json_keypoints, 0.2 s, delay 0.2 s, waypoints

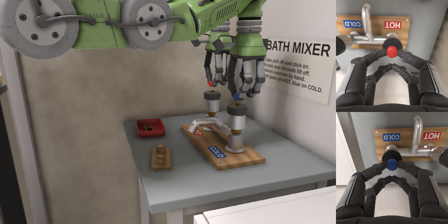R 538 -41 175, 0 0 -100, 0 100 0, 18, tips 18 -16 146, 18 18 146, -18 5 146, -18 -6 146. L 537 119 176, 0 0 -100, 0 100 0, 18, tips 19 17 146, 18 -17 146, -18 -4 146, -18 6 146. Base. Camera 178 -641 341, 24 92 -30, 97 -25 -2
{"right": {"points": [538.2, -40.3, 294.7, 537.8, -59.5, 174.8, 537.7, -21.8, 174.7], "thumb": [18.3, -16.1, 146.4], "index": [18.4, 17.6, 146.3], "middle": [-18.4, 5.0, 145.8], "ring": [-18.4, -5.6, 145.6]}, "left": {"points": [537.3, 118.5, 296.1, 537.2, 137.6, 176.1, 537.3, 99.5, 176.1], "thumb": [18.7, 16.8, 146.2], "index": [18.4, -17.3, 145.9], "middle": [-18.4, -4.5, 146.1], "ring": [-18.4, 5.9, 146.1]}, "base": [0.0, 0.0, 0.000]}

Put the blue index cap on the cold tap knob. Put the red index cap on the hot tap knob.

{"right": {"points": [540.2, -40.3, 293.9, 539.9, -51.8, 173.9, 540.1, -28.7, 173.9], "thumb": [18.3, -2.8, 141.3], "index": [18.4, -2.4, 138.3], "middle": [-18.4, -12.7, 136.8], "ring": [-18.4, 12.2, 136.6]}, "left": {"points": [538.6, 118.6, 295.5, 538.5, 130.4, 175.5, 538.4, 106.7, 175.5], "thumb": [18.6, 4.0, 141.3], "index": [18.4, 2.4, 138.0], "middle": [-18.4, 14.2, 135.4], "ring": [-18.4, -12.9, 136.3]}, "base": [-0.3, -0.2, 0.000]}
